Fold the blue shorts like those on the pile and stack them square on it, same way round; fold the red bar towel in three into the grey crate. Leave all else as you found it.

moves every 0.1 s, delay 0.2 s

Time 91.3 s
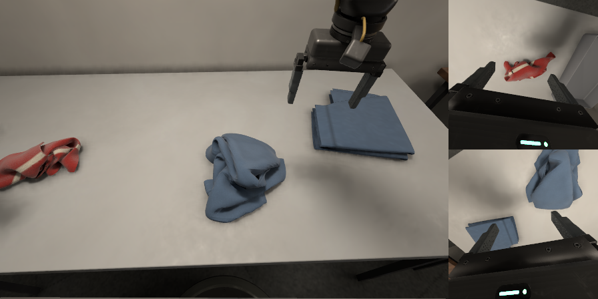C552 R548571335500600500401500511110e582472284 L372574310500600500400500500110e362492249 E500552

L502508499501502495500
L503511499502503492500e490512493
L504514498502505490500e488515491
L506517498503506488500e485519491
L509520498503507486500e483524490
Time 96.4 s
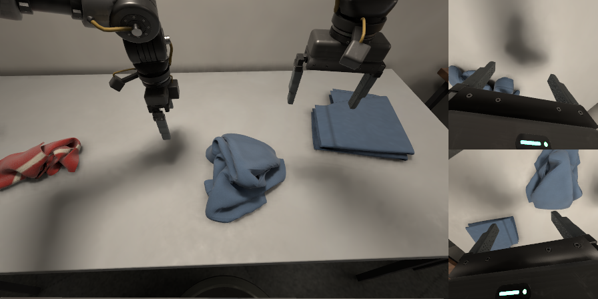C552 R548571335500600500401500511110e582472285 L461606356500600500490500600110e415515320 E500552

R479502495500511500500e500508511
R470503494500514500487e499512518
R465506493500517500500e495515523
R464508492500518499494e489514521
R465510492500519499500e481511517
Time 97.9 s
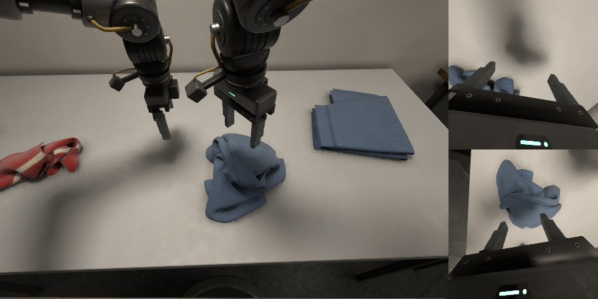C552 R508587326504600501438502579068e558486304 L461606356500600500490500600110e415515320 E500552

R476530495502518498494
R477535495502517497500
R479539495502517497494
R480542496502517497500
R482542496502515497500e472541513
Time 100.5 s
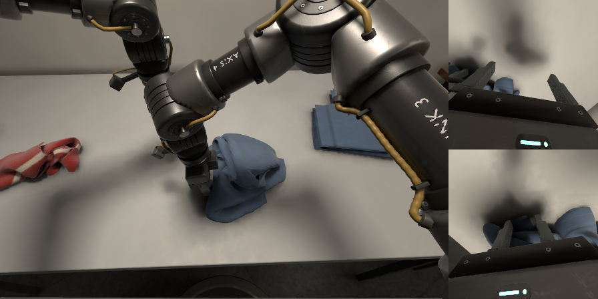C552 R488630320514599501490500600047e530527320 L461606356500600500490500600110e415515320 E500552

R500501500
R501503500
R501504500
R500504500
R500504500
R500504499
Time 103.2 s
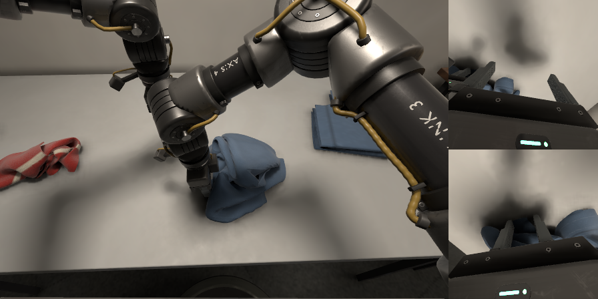C552 R489633320514599501490500600042e530529321 L461606356500600500490500600110e415515320 E500552

R500502501501500500490
R500502500501500500490
R500502500500500500503
R500502501
R500502501500500500496
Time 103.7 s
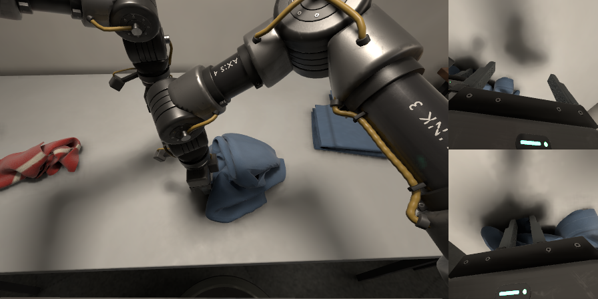C552 R489633320514599502490500600027e530529321 L461606356500600500490500600110e415515320 E500552

hold
hold
hold
R501502501501500500492
hold
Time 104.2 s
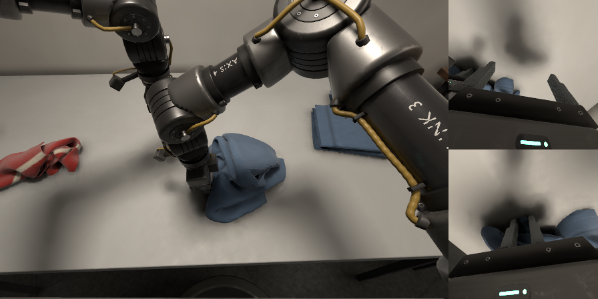C552 R489633321514599501490500600023e530529321 L461606356500600500490500600110e415515320 E500552

R500502500500500500494
hold
R500502501500499500494
R500502501500499500494
R500502501501500500495
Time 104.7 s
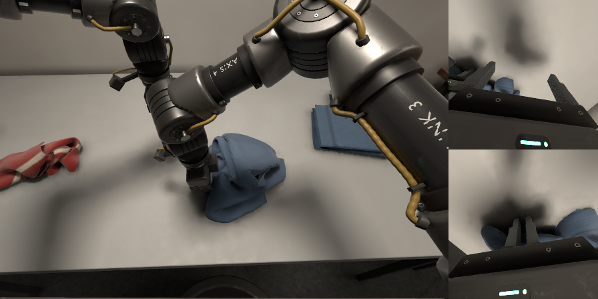C552 R489633320514599501490500600010e530529320 L461606356500600500490500600110e415515320 E500552

R500502500501500501495
R500502500500500501495
hold
hold
hold
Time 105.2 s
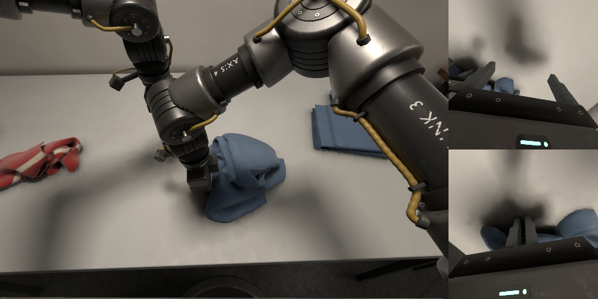C552 R489633320514599501490500599010e530529321 L461606356500600500490500600110e415515320 E500552

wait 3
R500501500502500500500 L503501500500500499495
R500500500505500500500 L506503499500500498482
R500498499509500501500 L511507498500500496500
R500497499512499501500 L515510497501500494482
R501496498513499501500 L518512497501500492500
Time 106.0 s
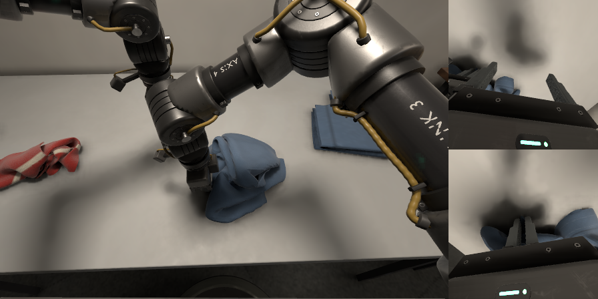C552 R489632320514599504490497599010e530529320 L462606356501600500490500600096e415515320 E500552

R500496498512499501500 L520513496501500491485
R500496498510500501500 L520514496501500491500
R500497498508500501500 L521515497501500491490
R501499498506500501500 L522516497501500491500
R500500499505499500500 L522517497501500491493
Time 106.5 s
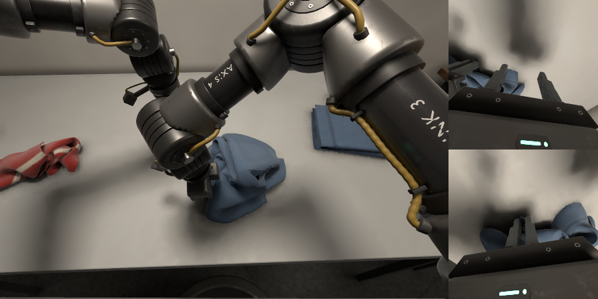C552 R489630319511596525489476596010e525525317 L472613354516599502490500600057e411524322 E500552

R500500499 L521517497501500491500
R500499499502500500500 L519517497500500491500
L515513497500500492500e496514502
L511509498501500495500
hold
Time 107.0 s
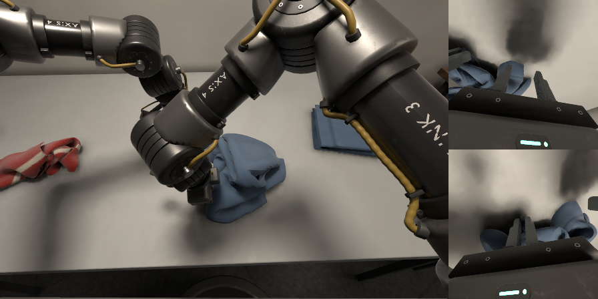C552 R489630319511594532489469595010e523524316 L483622352531595503490500600048e409534324 E500552

L502501499500500499497
R500500499
hold
L500500500
hold
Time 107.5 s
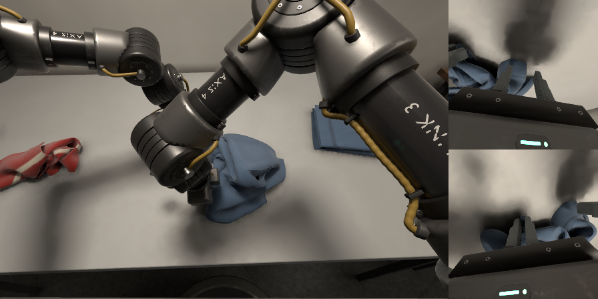C552 R489630319511594532489469595010e522525316 L485624352534594503490500599045e409535324 E500552

hold
L501502500
L503505500500500501500
L505508500500500502500
L507510500500500503500
L508512500500500503500
L508512500500500503500
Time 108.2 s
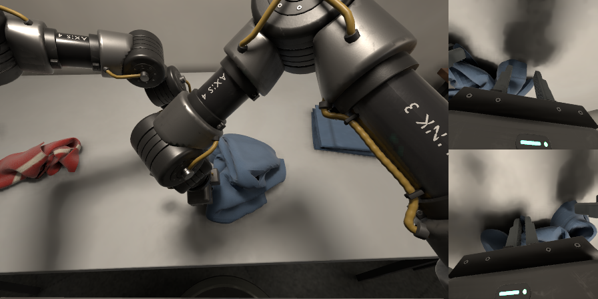C552 R489630319511594532489469595010e522525316 L486626352532595503490500600045e412537326 E500552

L506510500
L504506500500500501500
hold
L500501500
hold
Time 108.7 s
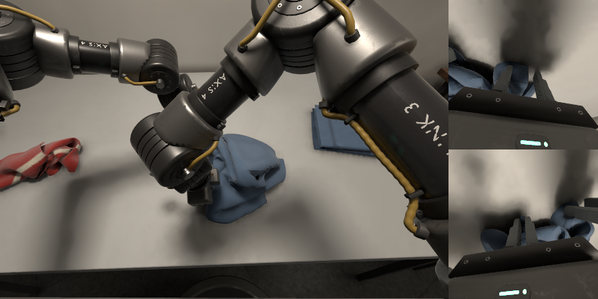C552 R489630319511594532489469595010e522525316 L489631352529596503490500600045e417539327 E500552

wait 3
L501501500
L501502500
L501503500
L501503500
L501503500
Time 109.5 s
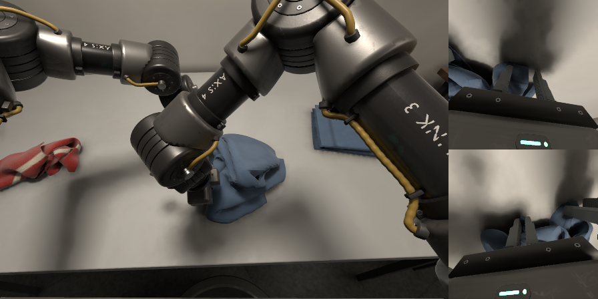C552 R489630319511594532489469595010e522525316 L489631352529596503490500600045e417539327 E500552

L501502500
L501502500
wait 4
L501503500500500500495
hold
L500502500
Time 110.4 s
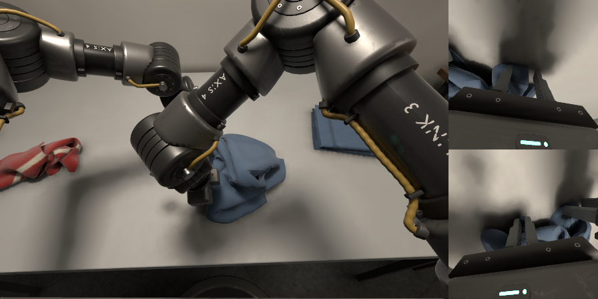C552 R489630319511594532489469595010e522525316 L490632352529596503490500600045e418540327 E500552

L500502500
L500502500501500500494
hold
L500503501
L500503501
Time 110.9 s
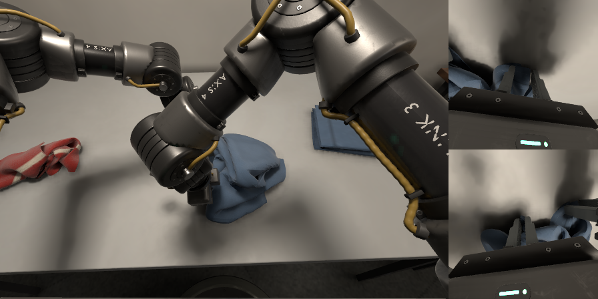C552 R489630319511594532489469595010e522525316 L490632352529596503490500600034e418540327 E500552

L500502500500500501492
hold
L500503501
hold
L500502501500500500495
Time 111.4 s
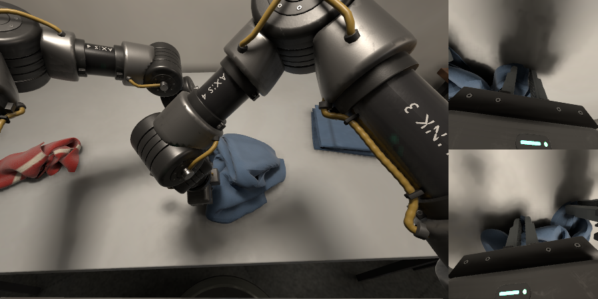C552 R489630319511594532489469595010e522525316 L490632352529596503490500600026e418540328 E500552

hold
hold
L500503500
L499503500501500500493
hold
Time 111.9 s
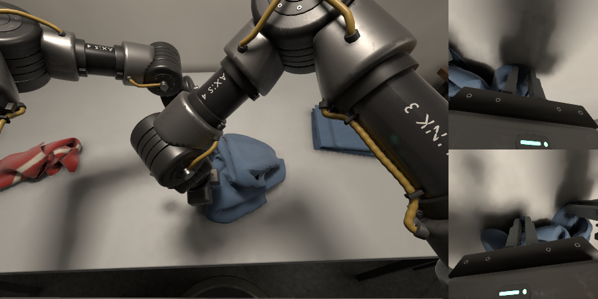C552 R489630319511594532489469595010e522525316 L490632352529596502490500600022e418540328 E500552

hold
hold
L500503500500500500495
hold
hold
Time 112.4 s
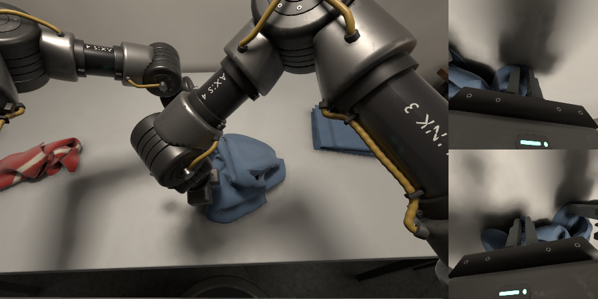C552 R489630319511594532489469595010e522525316 L490632352529596503490500600013e417540328 E500552

L499502501
L499503501500500501494
hold
L500503500
hold
L500502500500500500495
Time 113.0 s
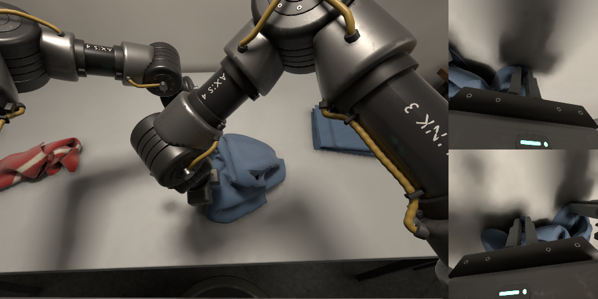C552 R489630319511594532489469595010e522525316 L490632352529596503490500600011e418540328 E500552

hold
L500503500
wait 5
R501496500499498500500 L499498501500499501500
R502490500498495501500 L497491503499499502500
R505481499496492501500 L495481505499497503500
R507473498494488502500 L493471506498495503500
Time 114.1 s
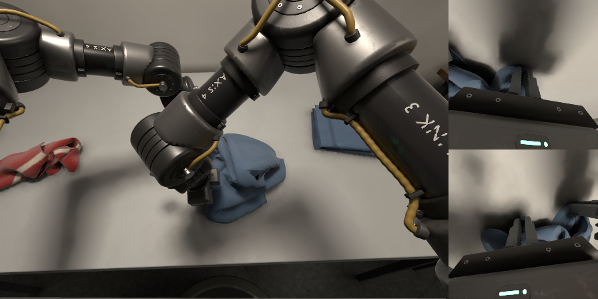C552 R489629319510594531487470595010e524523316 L489631352529596503489500599006e418539327 E500552

R509468498493486502500 L491465505498494504500
R510467499494485502500 L490463504498493504500
R510467499495484501500 L489464503498492504500
R511467500497484501500 L488465502497491503500e497474492
R513467501498484500500 L487466501498489503500
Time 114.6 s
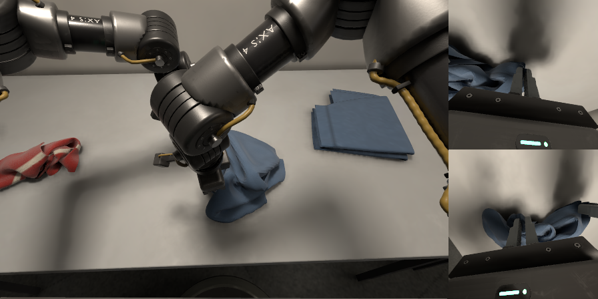C552 R493615318501597524467478592010e541511318 L485616355522597503480502598006e417528325 E500552

R515467502499483500500e533474491 L485466499499487503500
R517468504500483499500 L484467498500486502500
R519469505501483499500 L482468497501484502500
R519469506501483499500 L482470497502483502500
R520469507501482498500 L481470497503482502500
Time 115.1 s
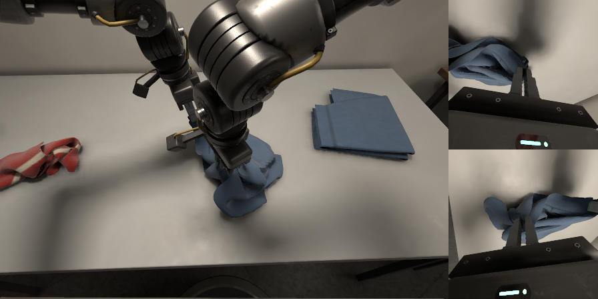C552 R500598319494598521441480578010e558498314 L478598355517598505459503591006e413516320 E500552

R520469508501483498500 L481469497503481501500
R520470508501484498500 L481469497503481500500e486475482
R519469508501484498500 L483468496503481499500e488470479
R517469508501485499500 L485468495503482498500e488474480
R515468509502486499500 L487468495502482497500e489478481
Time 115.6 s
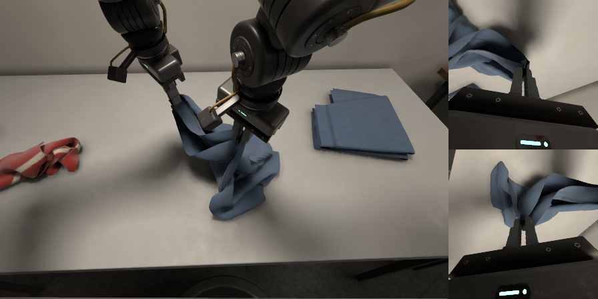C552 R510582323490597520420480557009e576490307 L468583353513598515432498573006e406504312 E500552

R514468511502487499500 L487469495501483497500e491476479
R513468513502487499500 L488468494501483497500e493477479
R512468514503488499500 L489468492501483497500e492481481
R512468515503489499500 L490468491501483497500e492483480
R512469517503489499500 L490468491501483497500e495478476
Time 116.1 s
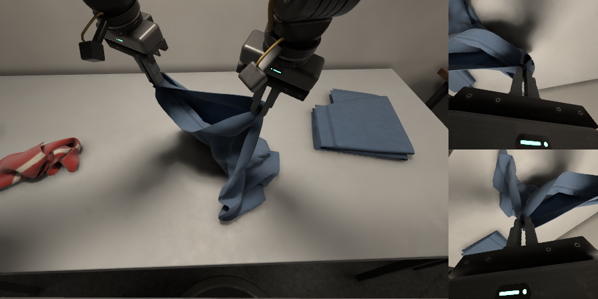C552 R518566329486597521408480534009e587485299 L462567350512597522412500548006e401493301 E500552

R512469518504490499500 L490469490501484497500e495479476
R510471517504491499500 L493471490500485496500e495484481
R508478513503494499500 L494478492500488497500
R506486509502497499500 L494486496500492499500
R505494506 L495494498
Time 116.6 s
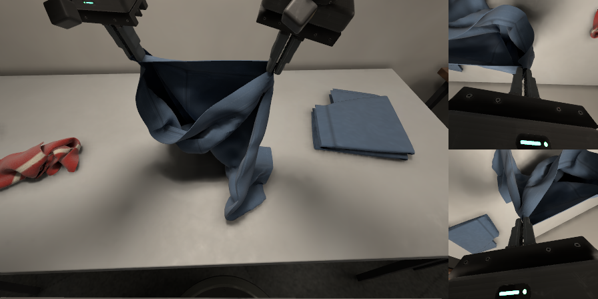C552 R522551337483596523403479515004e591481293 L458551346512596526403506522007e398485292 E500552

R504498503500501499490 L496498500500498501500
hold
hold
hold
hold
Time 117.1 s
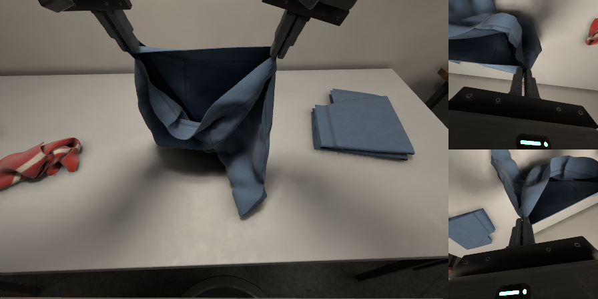C552 R522548339481595524403478512002e591480293 L458548345513596527402508517007e398484290 E500552

hold
hold
hold
hold
R504500500 L496500500
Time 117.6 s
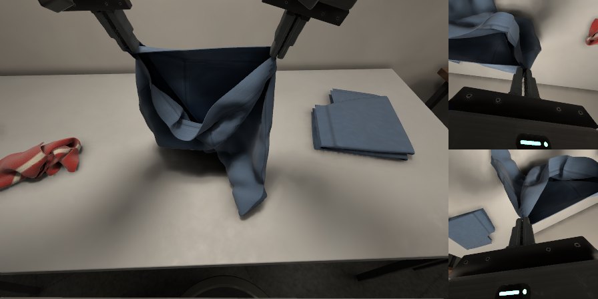C552 R522548339481595524403478512002e591480293 L458548345513596527402508517007e398484290 E500552

R504496500e498492497 L496496500e501494500
R505489500e498485497 L496489500e501487500
R504482500e499479499 L496482500e501480500
R504477499e499476499 L496477500e502476499
R504472499e498474497 L496472500e503474498
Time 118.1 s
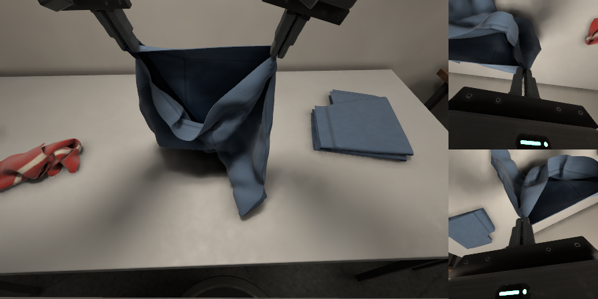C552 R522548339482595524403478512002e591479292 L458548345513596527402508517007e398483290 E500552

R504474500e498475497 L496475500e503476499
R504477500e498477499 L496478500e502477500
R504480500e499478500 L496480501e502477500
R504479500e499478500 L496479501e502477500
R504479500e499477499 L496479500e501477500
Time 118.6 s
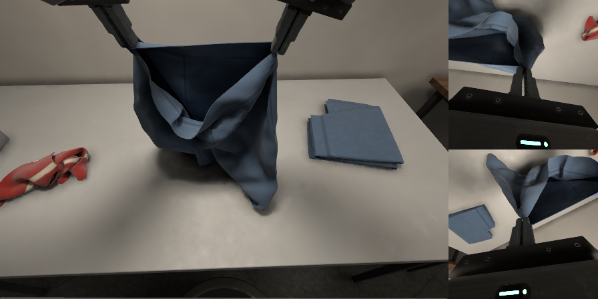C552 R522546339482595524403478512002e591478292 L458547345513595527402508517007e398483290 E500552

R504479500e499477499 L496479500e501477500
R504479500e499477499 L496479500e501478500
R504479500e499478500 L496480500e501478501
R504478500e499477499 L496479500e501477500
R504479500e499476499 L496479501e501477500
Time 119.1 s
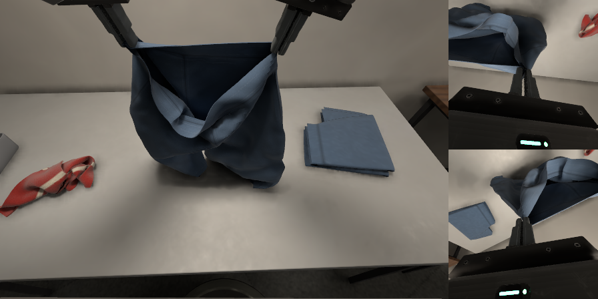C552 R522546339481595524403478512002e591478292 L458546345513595527402508517007e398483290 E500552

R504479500e499477499 L496480500e501478501
R504481500e499478500 L496482500e501479501
R504484500e500480502 L496485500e500480502
R504491500e500486502 L496491500e500486502
hold
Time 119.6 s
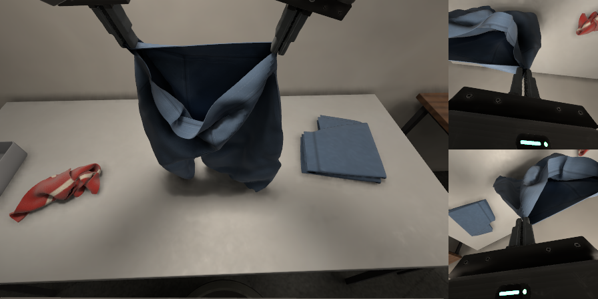C552 R522546339481595524403478512002e591479291 L458547345513595527402508517007e398484290 E500552

hold
hold
hold
hold
hold
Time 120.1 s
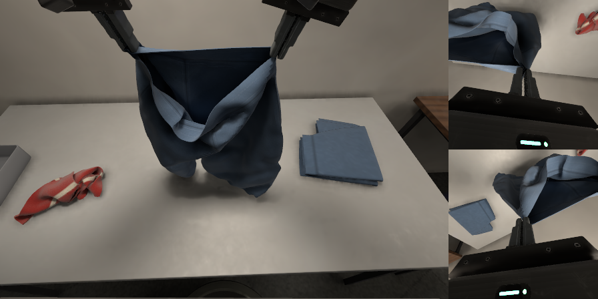C552 R522548339482595524403478512002e591480292 L458548344513596527402508517007e398484290 E500552

hold
hold
E499497
E499483
E500465
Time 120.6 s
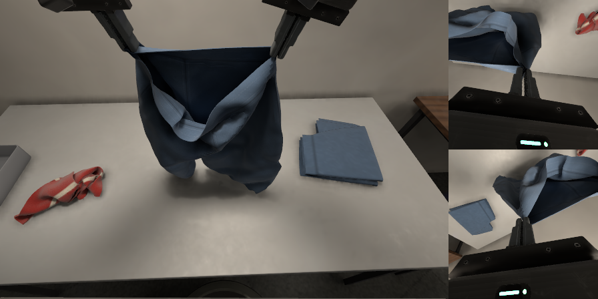C552 R522548339482595524403478512002e591480292 L458548344513596527402508517007e398484290 E500552

E500457
E500467
hold
hold
hold
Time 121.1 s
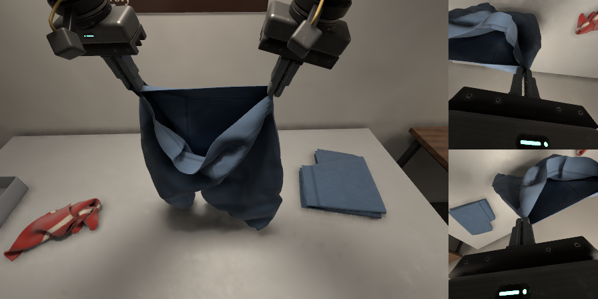C543 R522551337481595524403478512002e591483291 L458552342513596527402508517007e397488288 E500543

hold
hold
hold
hold
hold
